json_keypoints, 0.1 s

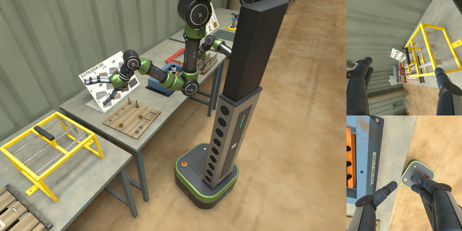R 366 -162 1028, 0 0 -100, -79 -62 0, 28, tips 0 -23 145, 12 22 147, -12 22 147. L 259 664 1246, 36 87 -34, -13 -32 -94, 126, tips 0 75 145, 12 -74 147, -12 -74 147. Base. Camera -589 898 1846, 56 -47 -68, -64 -77 1
{"right": {"points": [365.7, -162.5, 1147.6, 384.5, -147.6, 1027.6, 346.7, -177.2, 1027.6], "thumb": [0.0, -23.2, 145.1], "index": [11.5, 22.0, 146.5], "middle": [-11.5, 21.8, 146.6]}, "left": {"points": [215.9, 559.7, 1287.1, 249.4, 641.0, 1177.5, 267.9, 687.2, 1314.9], "thumb": [0.0, 75.2, 145.4], "index": [11.5, -74.1, 146.5], "middle": [-11.5, -74.1, 146.5]}, "base": [0.0, 0.0, 0.000]}

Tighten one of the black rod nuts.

{"right": {"points": [366.4, -163.0, 1147.3, 385.0, -148.2, 1027.3, 347.2, -177.7, 1027.4], "index": [11.5, 22.1, 146.5], "middle": [-11.5, 21.3, 146.6]}, "left": {"points": [216.4, 558.9, 1287.2, 249.9, 640.4, 1177.8, 268.5, 686.4, 1315.2]}, "base": [-7.6, 0.3, -0.041]}
